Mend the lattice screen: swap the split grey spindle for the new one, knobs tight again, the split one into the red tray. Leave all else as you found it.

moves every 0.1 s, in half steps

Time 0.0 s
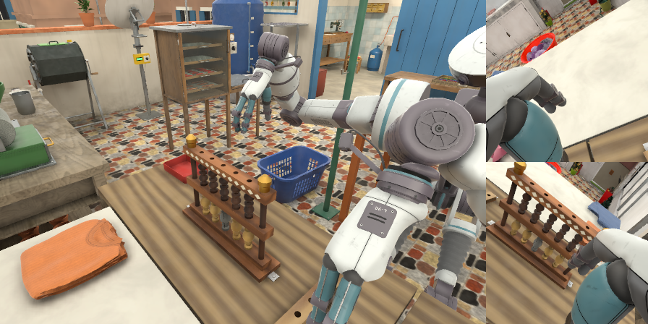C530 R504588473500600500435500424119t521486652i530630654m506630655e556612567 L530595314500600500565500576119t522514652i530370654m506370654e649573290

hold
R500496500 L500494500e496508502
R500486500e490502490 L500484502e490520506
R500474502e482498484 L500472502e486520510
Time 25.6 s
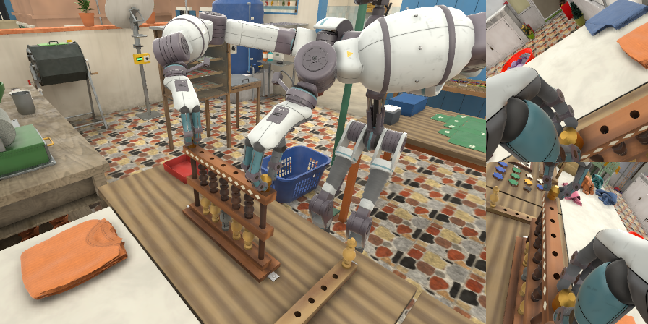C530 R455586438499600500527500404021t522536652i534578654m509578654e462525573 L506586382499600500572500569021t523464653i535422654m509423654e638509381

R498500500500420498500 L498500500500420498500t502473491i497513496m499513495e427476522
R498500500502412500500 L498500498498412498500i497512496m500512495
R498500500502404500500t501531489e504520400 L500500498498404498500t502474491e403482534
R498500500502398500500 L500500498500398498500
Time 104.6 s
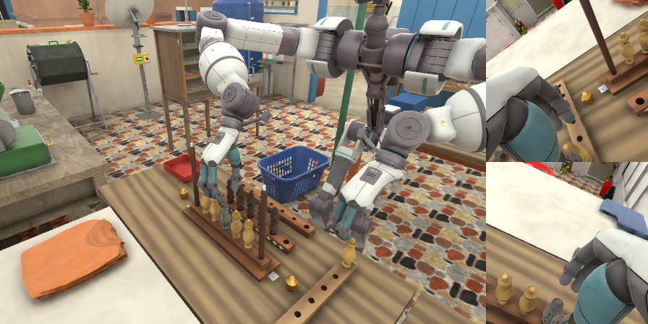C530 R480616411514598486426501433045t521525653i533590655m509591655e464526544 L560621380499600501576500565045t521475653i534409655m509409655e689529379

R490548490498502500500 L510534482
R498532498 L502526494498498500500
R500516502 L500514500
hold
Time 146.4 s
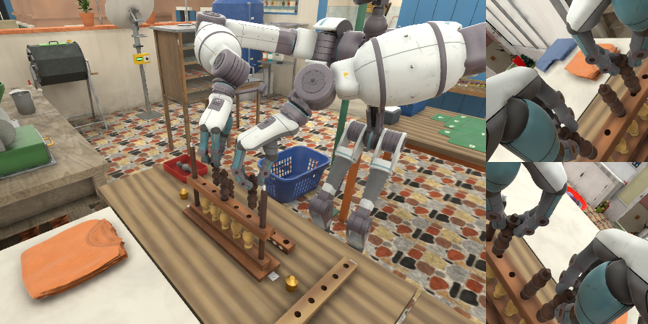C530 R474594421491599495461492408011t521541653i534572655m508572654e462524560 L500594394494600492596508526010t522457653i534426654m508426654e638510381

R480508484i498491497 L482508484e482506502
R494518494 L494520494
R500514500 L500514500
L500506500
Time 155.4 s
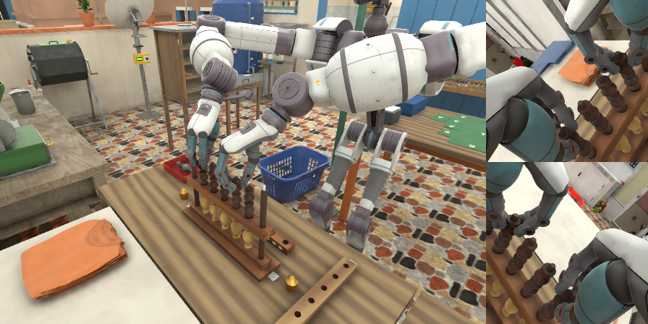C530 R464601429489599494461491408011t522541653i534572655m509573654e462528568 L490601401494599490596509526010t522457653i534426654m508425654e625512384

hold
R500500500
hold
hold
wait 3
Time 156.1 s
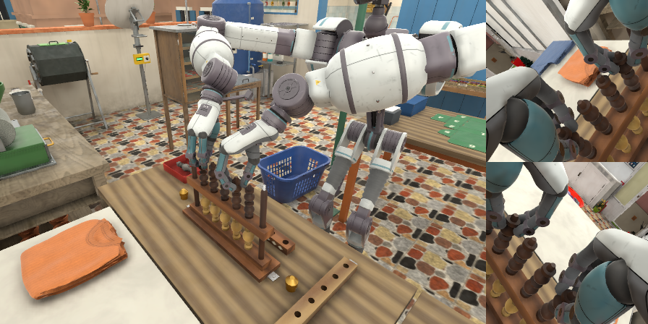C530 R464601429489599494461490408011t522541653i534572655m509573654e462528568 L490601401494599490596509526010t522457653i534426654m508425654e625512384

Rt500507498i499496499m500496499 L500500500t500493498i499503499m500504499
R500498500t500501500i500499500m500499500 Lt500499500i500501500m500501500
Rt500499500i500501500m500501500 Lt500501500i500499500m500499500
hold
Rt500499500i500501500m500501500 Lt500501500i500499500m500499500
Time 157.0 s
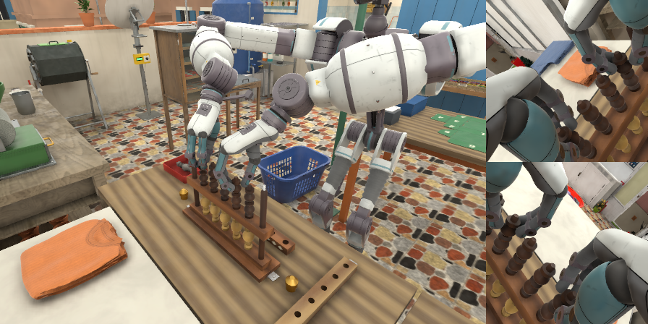C530 R464601429489599494461490408019t521537653i535576655m509577655e462528568 L490601401494599490596509526018t521461653i534422654m508421654e625512384

R500476500t500494500i499507500m500506500 L500474500t500507500i500493500m500494500
R500454500t500491500i499509500m500509500e504476504 L500452500502498500500t500510500i500490500m501490500e508472506
R504438502500502498500t500490500i499510500m500510500e506468506 L506438502502496500500t500511500i500489500m501489500e512462508
R518442510500508494500t500489500i500511500m500511500 L520442510504492500500t500511500i500490500m500490500e524466505
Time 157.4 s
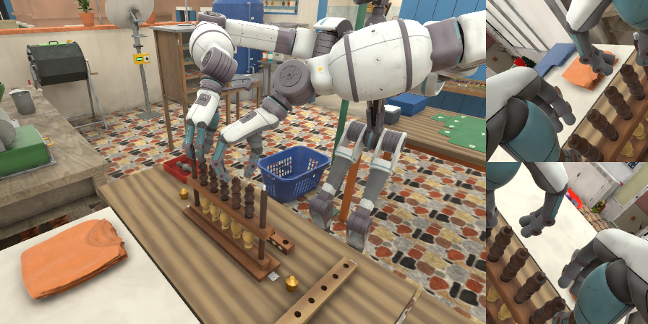C530 R464592429489599494461491408038t521529653i534587655m509587655e462524569 L490592401494599491596508527039t521471653i534412654m509411654e627507385

R536460521502512490500 L536462519508488498500e530476501
R557488533502518486500t500496500 L559488527514482498500e544486495
R571508542500524484500 L575506534518476498500
R573532544500526482500 L577532536518476498500
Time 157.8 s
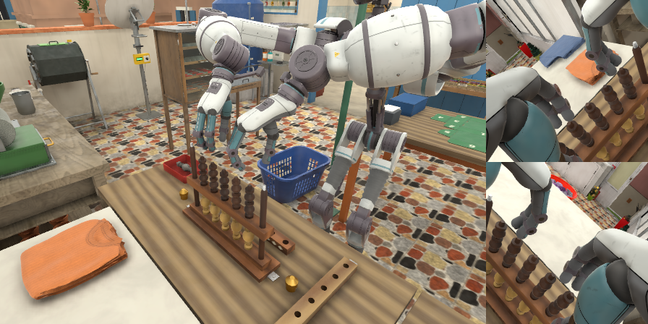C530 R475588435498600495448495415052t521521653i534594655m509594655e463522573 L502588407495600499591505540053t521478653i534406654m509405654e636504383

R565552540500522484500e498520506 L567552532514478498500
R543578525500514490500e496524498 L544578521510484498500
R522596513500508494500e494538492 L520598508506492498500e496548486
R506608504e494548486 L506610502e482556488
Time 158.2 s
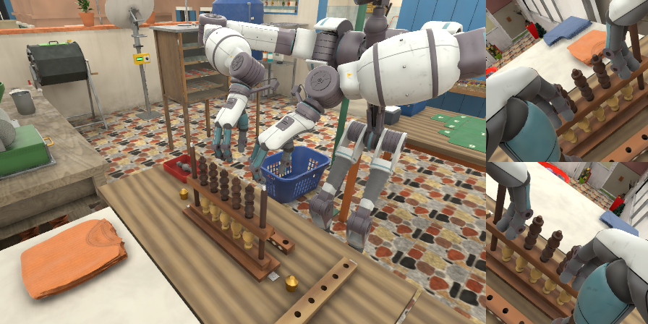C530 R486603441506600494438499421053t521521653i534594655m509594655e462529573 L513604412495600506586501551053t521478653i534406654m509405654e640513380

R500608498e494548484 L500608500e478558489
R500612500500500498500e496552482 L500612500e474566487
R502606500e496552484 L502606500500498500500e478568491
R502594500e498546484 L502594500e482564494
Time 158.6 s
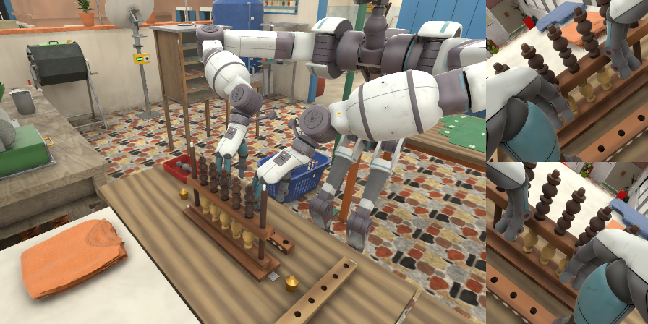C530 R486626441507600494438500422053t521521653i534594655m509594655e461539569 L513627412496600507586500551053t521478653i534405654m509405654e635526378

R500582502e500542486 L502582500e486556496
R500556500e500530492 L500558500e490540498
R502536500e500520494 L500536502e496526498
R500516502 L500516500e496512500
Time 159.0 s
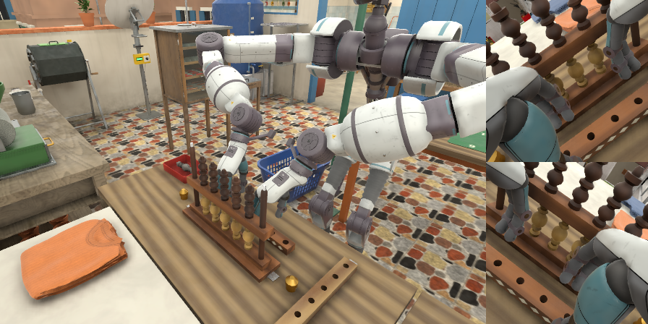C530 R486639441507600494438500422053t521521653i534594655m509594655e461546567 L513640412496600507586500552053t521478653i534405654m509405654e633535378

hold
hold
hold
R500510498500502500500t500503500i500498500m500498500 L500510500t500498500i500501500m500502500
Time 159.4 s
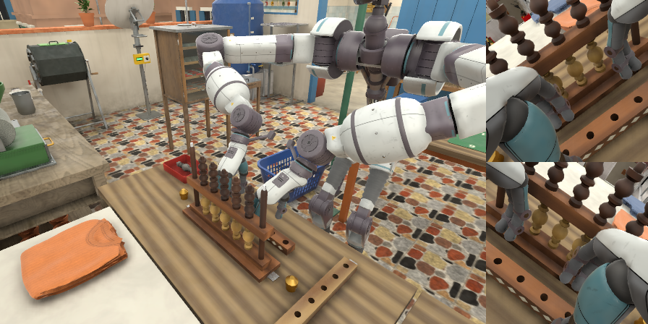C530 R486640441507600494438500422053t521521653i534594655m509594655e461546567 L513641412496600507586500552053t521478653i534405654m509405654e633536378

R498522498t501504500 L500522500i500500501m501500500
R498540498t501512499i499494499m499495499 L500538498t501490499i499504500m500504499
R498550498t500502500i500497500m500497500e502522488 L498546496502502500500t500499500i500501500m500501500e494530500
R498544498500502500500t500503500i500495500m500495500 L498542500t500498500i500504499m500504500e490524502
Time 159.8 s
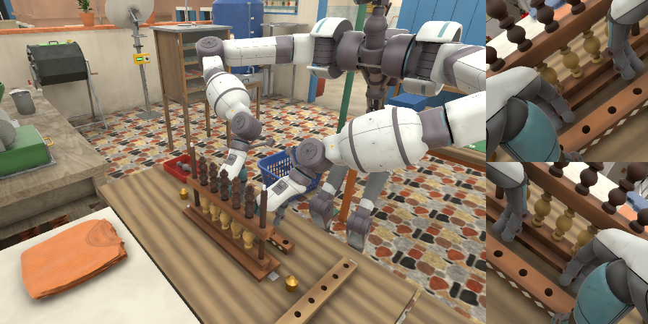C530 R486648441507600494437500422040t522529653i533590654m509590654e461550565 L513648412496600508586500551044t522472653i533408655m509408654e632541378

R498530498t500504500i500493500m500493500 L498526500t499497501i500506500m500507501
R500516500t500508500i500495500m500491500 L500514500t500492500i500509500m500510500
Rt500498500i501500500m500495500 L500502500t500491500i500510500m500506500
Rt499500500i500499500m500499500 Lt501488497i499505499m500504498
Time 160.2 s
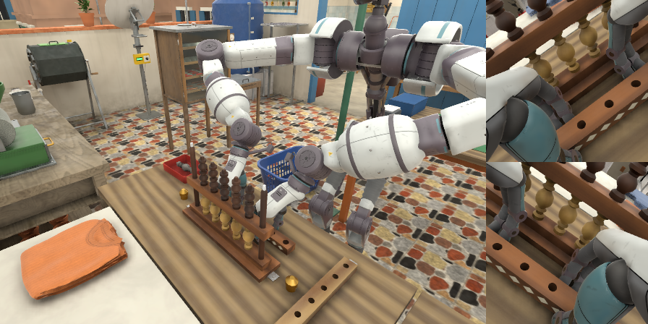C530 R485652441507600494436500423034t522530653i534586655m509583655e461553564 L512652412496600508586500551034t521470653i534414655m509417654e631543378

Rt501517496i499490498m500494497 Lt503472491i498512496m499510495
Rt503535489i498483495m499486494 Lt505459483i498520493m499517492
Rt505544483i497477493m499481492 Lt504462485i498521493
Lt504460484i498525492m499520492
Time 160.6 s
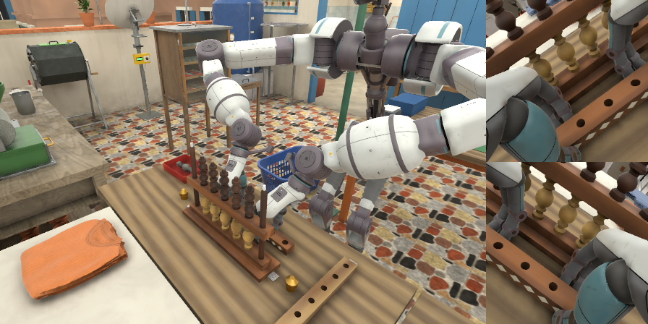C530 R485652441507600494436500423030t522532653i534585655m509581653e461553564 L512652412496600508586500551030t522465652i534413654m509417653e631543378

Ri497476493m499481492
Li497525493
Rt504541484i497477493
R500494500t504539485i498478493m499483493 L500494500
R500486500t504537487i498479494 L500486500
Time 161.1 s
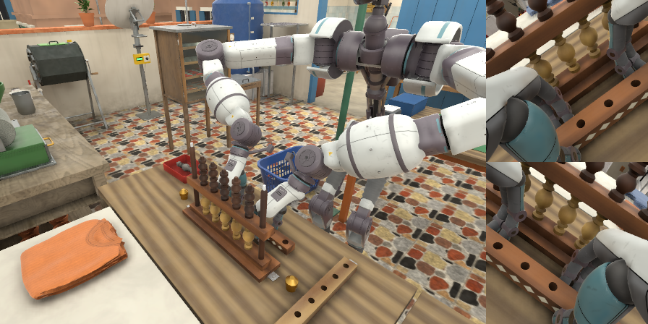C530 R485651441507600494436500423030t522533653i534585655m510581654e461553564 L512651412496600508586500551030t521466653i533414655m508418653e631543378

R500468500t503535488i498480494m499484494 L500468500t504461484i498524493m500518493
R500446500t503534488m498485494e498468510 L500446500e512462498
R500424500t503533489i497481495e498454512 L500424500e512446500
R500408500t503532489m499486494e500450516 L500408500t504463485i498523493e514434500
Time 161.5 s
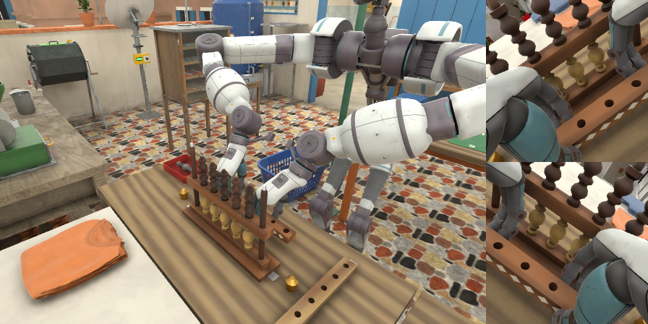C530 R485641440506600494436499423030t522532653i534585655m509581654e461547566 L512641412495600508586500552030t522466653i534414655m509417654e633536378

R500402502i498482495e500450518 L500402502e520432504
R498398500e502448518 L500398502t503464486i497522493m499517493e518430504
R500398500e502448518 L500398500e518432506
R498398500e504450514 L498396500e522434509
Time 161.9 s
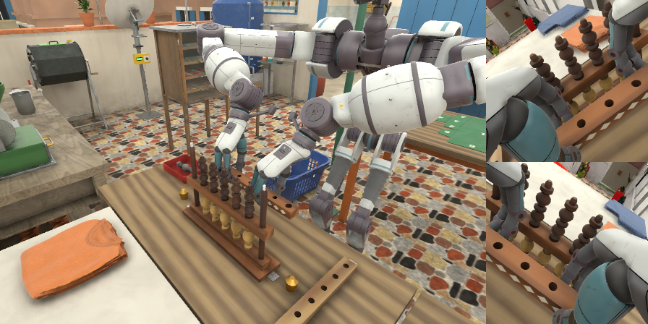C530 R485617441507600494436499423030t522532653i534585655m509581654e461536571 L512616412496600508586500551030t522466652i533414655m509417654e637521379

R498400498e504452514 L498398498e522436511
R496398496e506454510 L498398496500500500500t503463486e520440512
R488400490e506454504 L488400490e512444514
R474408479e506458496 L476406479e504452514
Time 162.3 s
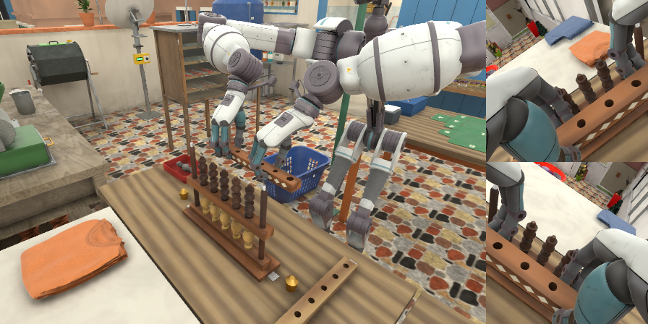C530 R484595439507600494436499423030t522532653i534585655m509581654e462526573 L511595410495600507586500552030t522466653i533414655m509417654e641509381

R459422463e504466484 L461418463e492462514
R443438449e505474470 L445438449e476478511
R437460445502498500500e503484464 L439460445e466492509
R439480447e501492462 L443478447e466504505
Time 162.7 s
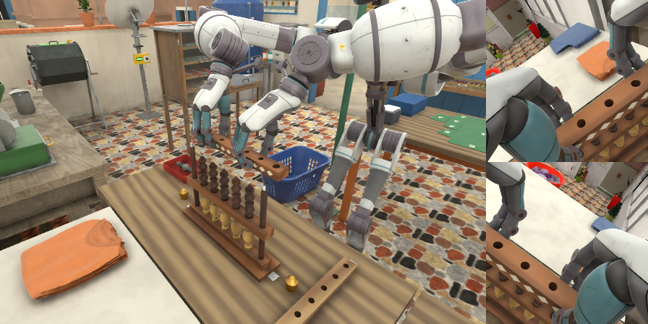C530 R472583429507600495437501422030t522532653i534585655m509581654e463520568 L500583401496600508586499551030t522466653i533413655m509417654e636503384

R453492459e501498470 L455490457500500502500e470508503
R471496473e500500480 L471494471
R484498488e500500490 L486498486498500502500
hold
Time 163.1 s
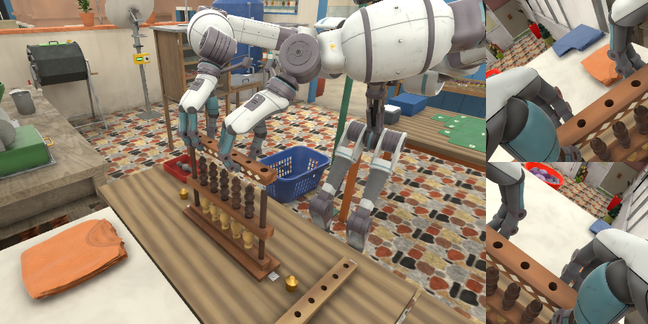C530 R466582424507600495437500422030t522532653i534585655m509581654e463520562 L494582395496600508585499552030t522466653i533413655m509417654e631504385

hold
hold
hold
R502508502 L504508500
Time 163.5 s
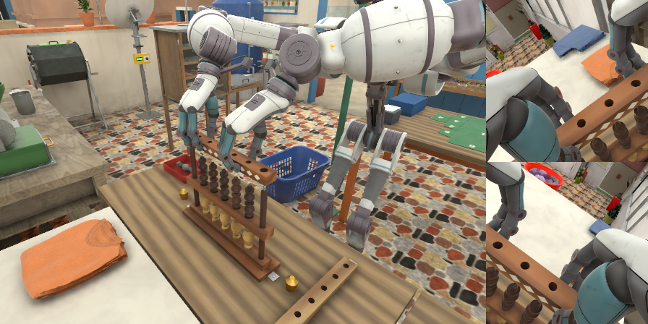C530 R466582424507600494437500422030t522532653i534585655m509581654e463520562 L494582395496600507585500552030t522466653i533413655m509417654e631504385

R506512502500500502500 L506514502500500502500
R506518504 L508520502
R506522504 L506524502502502502500
R504526502 L504528500
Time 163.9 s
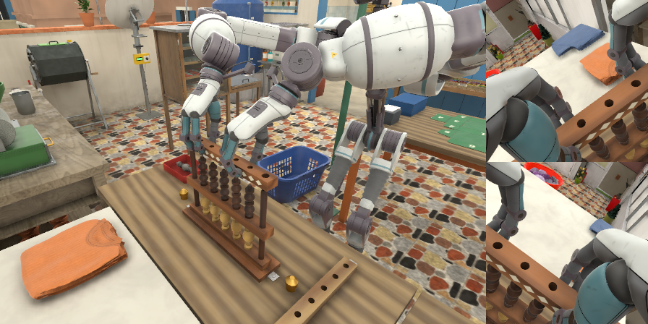C530 R467586425506600494437499423030t522532653i534585655m509581654e463521562 L495587396495600508586500552030t522466653i533413655m509417654e631506384

R502528500 L502528500500500502500
R500526500 L502524500
R500520502 L502520500
R500510502
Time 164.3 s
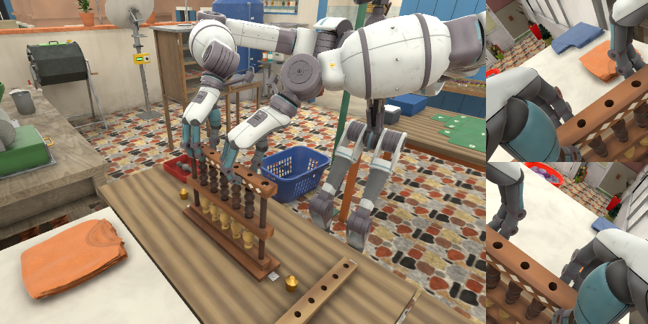C530 R467591424506600494437499423030t522532653i534585655m509581654e462524562 L495591396494600508585501552030t522466652i533413655m509417654e631509383

L502506500
R502500502 L502500502
hold
R502502502
